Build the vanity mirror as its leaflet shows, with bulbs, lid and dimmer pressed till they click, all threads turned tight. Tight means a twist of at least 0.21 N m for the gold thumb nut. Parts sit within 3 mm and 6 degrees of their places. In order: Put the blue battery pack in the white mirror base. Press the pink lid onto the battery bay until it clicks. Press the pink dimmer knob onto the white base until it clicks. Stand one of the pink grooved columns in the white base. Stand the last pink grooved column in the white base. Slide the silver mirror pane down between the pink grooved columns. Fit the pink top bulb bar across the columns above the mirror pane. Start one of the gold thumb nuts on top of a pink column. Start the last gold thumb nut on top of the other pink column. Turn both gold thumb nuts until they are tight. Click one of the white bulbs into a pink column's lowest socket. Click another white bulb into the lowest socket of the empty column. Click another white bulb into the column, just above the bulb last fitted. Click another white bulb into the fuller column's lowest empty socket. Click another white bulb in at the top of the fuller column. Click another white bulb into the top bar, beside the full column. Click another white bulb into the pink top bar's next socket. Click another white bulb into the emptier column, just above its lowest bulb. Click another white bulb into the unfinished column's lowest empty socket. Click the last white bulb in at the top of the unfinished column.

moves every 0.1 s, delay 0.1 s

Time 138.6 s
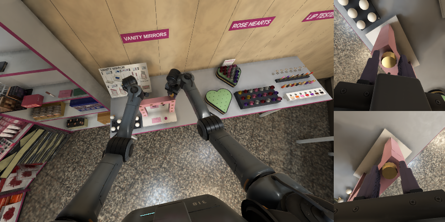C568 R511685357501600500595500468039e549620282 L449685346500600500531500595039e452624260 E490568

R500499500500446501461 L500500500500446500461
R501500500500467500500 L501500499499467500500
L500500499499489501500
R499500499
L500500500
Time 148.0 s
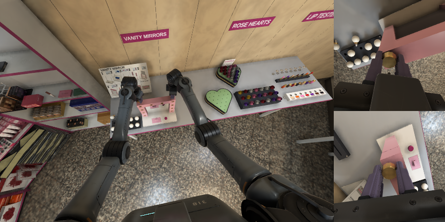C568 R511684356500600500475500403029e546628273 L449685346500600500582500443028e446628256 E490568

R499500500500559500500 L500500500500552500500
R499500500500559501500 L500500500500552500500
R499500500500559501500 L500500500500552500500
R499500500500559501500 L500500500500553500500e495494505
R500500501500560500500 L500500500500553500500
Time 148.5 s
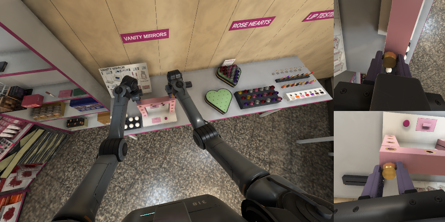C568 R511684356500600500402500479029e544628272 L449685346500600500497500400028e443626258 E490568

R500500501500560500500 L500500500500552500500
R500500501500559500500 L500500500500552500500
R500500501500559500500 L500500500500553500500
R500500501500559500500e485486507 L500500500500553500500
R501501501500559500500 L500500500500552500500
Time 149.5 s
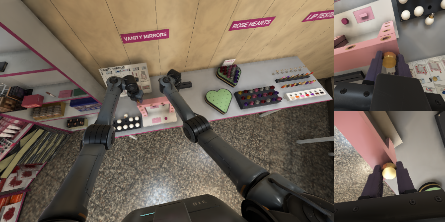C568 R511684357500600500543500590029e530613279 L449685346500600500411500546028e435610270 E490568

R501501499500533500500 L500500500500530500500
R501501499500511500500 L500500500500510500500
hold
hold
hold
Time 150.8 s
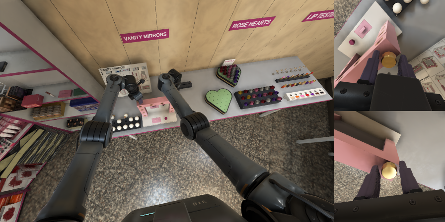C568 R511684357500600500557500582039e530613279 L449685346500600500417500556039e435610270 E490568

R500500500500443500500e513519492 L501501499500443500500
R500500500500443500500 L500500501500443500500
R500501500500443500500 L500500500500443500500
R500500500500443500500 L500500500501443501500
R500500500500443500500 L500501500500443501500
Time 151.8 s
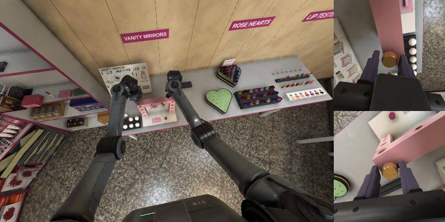C568 R511684356501600500400501499039e543628273 L449685346501600500502500400039e444626258 E490568

R500501500500443501500 L500500500500443501500
R501500500500444500500 L500500500500443500500
R500499501500444500500 L500500501500444500500
R499500501500443500500 L500500500500444501500
R500500500500443500500 L500500500500443501500
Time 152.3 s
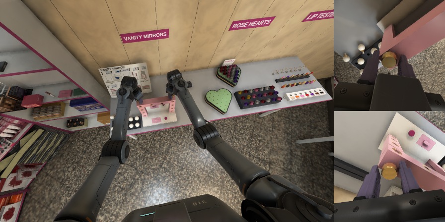C568 R511685356500600500454500411039e546628273 L449685346500600500589500455039e447629255 E490568

R500500499500443501500 L500500500500443500500
R500500500500443501500 L500500501500443500500
R500500501500443500500 L500500501500443500500
R500500501500443500500 L500500500500443500500
R499500500500443500500 L500500499500443500500e509490509
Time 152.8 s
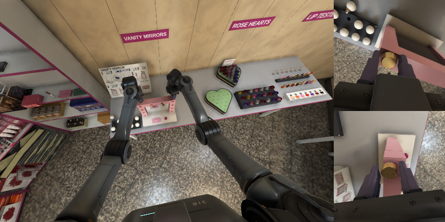C568 R511685357500600500558500419039e548624279 L449685346501600500581500559039e450627257 E490568

R499500499500447500461 L500500500500448501461
R500499500500468500500 L500499500500468501500
R500499500500490501500 L499500500500489500500
hold
R500500500500500500500
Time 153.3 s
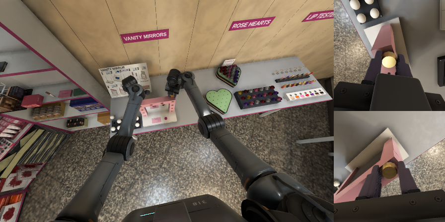C568 R511685356500600500595500468029e549620282 L449685346500600500531500595029e452623260 E490568

hold
hold
hold
R500500500500525500500 L499500500500525500500
R500501500500549500500 L500500500500549500500
R500501500499557500500 L500500500500557501500
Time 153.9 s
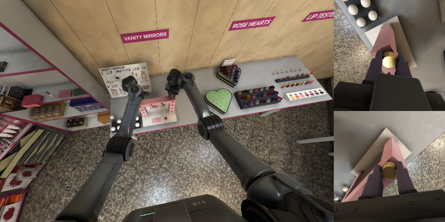C568 R511685356500600500577500436029e548623280 L449685346500600500562500578029e451625258 E490568

R500501500499557500500 L500500500500558501500
R500501500500558500500 L500500500500558500500
R500501500500558500500 L500500500500558500500
R500501500499557500500 L500500500500558500500
R501501500499557500500 L500500500500557500500
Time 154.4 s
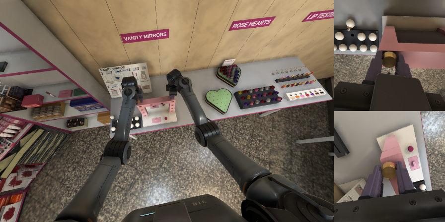C568 R511685357500600500479500402029e546628274 L449685346500600500598500479029e447629255 E490568

R501501499500558500500 L500500500500557500500
R501501499500558500500 L500500500500557500500
R500501499500557501500 L500500500500557500500
R500501499500557501500 L500500500500557500500
R500501499499557501500 L500500500500557500500
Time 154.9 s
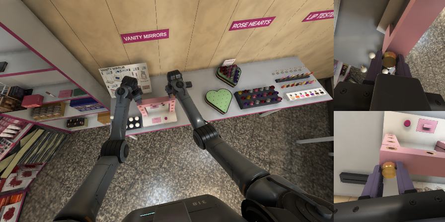C568 R511685357500600501403500474029e544629272 L449685346500600500527500404029e445627257 E490568

R500501499499557501500 L500500500500557500500
R500501499499557501500 L500500500500557500500
R500501499499557501500e487490506 L500500500500556500500
R500501499500557501500 L500500500500556500500
R500501499500557501500 L500500500500557500500
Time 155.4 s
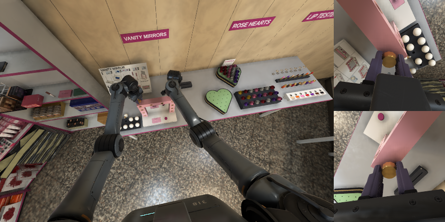C568 R511684356500600500432500574029e539624275 L449685346500600500427500431029e440621263 E490568

R500501500500556501500 L500500500500557500500
R500501500500557500500 L500500500500557500500e491484510
R500501500500557500500 L500500500500557500500
R500501500500557500500 L500500500500557500500
R500501500500557500500 L500500500500557500500
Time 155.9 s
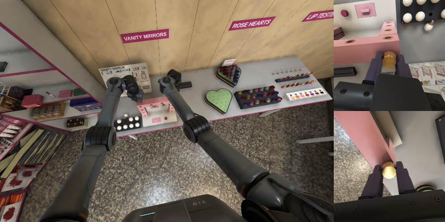C568 R511685356500600500544500590029e531615279 L449685346500600500410500543029e435611269 E490568

R500501500500553500510 L500500500500553500510
R500501500500532500500 L500500500500533500500
R500501500500511500500
hold
hold
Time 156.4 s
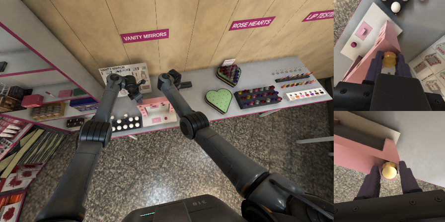C568 R511685356500600500576500565039e528610281 L449685346500600500434500575039e434607271 E490568

hold
hold
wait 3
R500500500500496500500 L500500500500496500500
R500500500500476500500e505510496 L500500500500476500500e501508496
R500500500500454500500 L500500500500455500500
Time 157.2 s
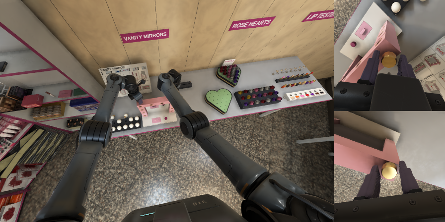C568 R511685357500600500571500571039e529612280 L449685346500600500428500570039e434608271 E490568

R500501499500445500500 L501501499500445500500
R499500500500443501500 L500500500500443500500e506518489
R500500500500443500500 L500501500500443500500
R501500499500443500500 L500501499500443500500
R500500500500443500500 L500500500500443500500
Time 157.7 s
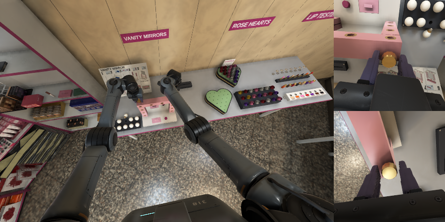C568 R511685356500600500474500596039e535621276 L449685346500600500404500473039e438617265 E490568

R500500500500443500500 L500500500500443500500
R500500500500443501500 L500500500500443501500
R500500500500443501500 L501500500500443501500
R500500500500444500500 L501500500500443500500
R500500500500444500500 L500500500501444500500
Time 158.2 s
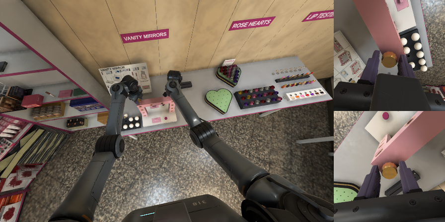C568 R511685356500600500402500520039e542627273 L449685346500600500480500402039e443625259 E490568

R500500501500443500500 L500500500500444501500
R501501500500443500500 L500501500500443500500
R500500500500444501500 L500500501500443500500
R499500500500444501500 L500500500500444500500
R500500501500443500500 L500500501500444501500
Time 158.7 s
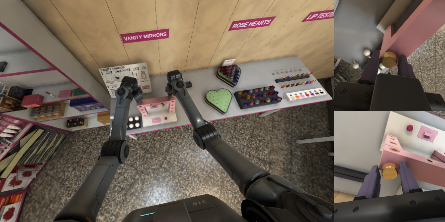C568 R511685356500600500436500423039e545629273 L449685346501600500578499437039e446629255 E490568

R500500500500443500500 L500500500500443501500
R500499500500443500500 L500499501500443500500
R500500500500443500500 L500500500500443500500
R500500501500443500500 L499500500500443500500
R500500500500444501500 L499500500500444500500
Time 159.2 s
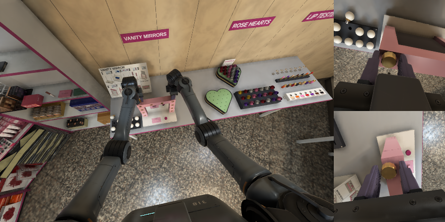C568 R511685357501600500549500413039e547625277 L449685346500600500587500550039e449628256 E490568

R499500500500444501500 L500500500500444500500e509489510
R499500500500447500461 L501500500500447500461
R500499500500467500500 L500500500500467501500
hold
R500501499 L500500500500499500500
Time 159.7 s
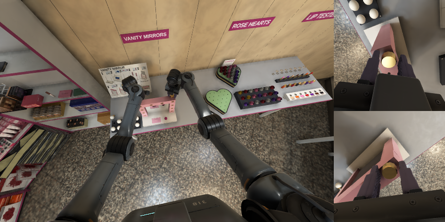C568 R511685356500600500595500468039e549620282 L449685346500600500532500595036e452624260 E490568

hold
R500500500500500500500
hold
hold
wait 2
R500500500500524500500 L500500500500524500500
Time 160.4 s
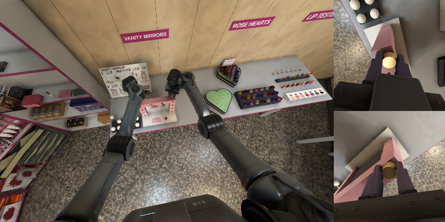C568 R511685356500600500595500468028e549620282 L449685346500600500532500595028e452624260 E490568

R500500500500548500500 L500500500500548500500
R500500500500555500500 L500500500500555500500
R500500500500556500500 L500500500500556500500
R500500500499557500500 L500500500500557500500
R501500500499556500500 L500500500500557500500
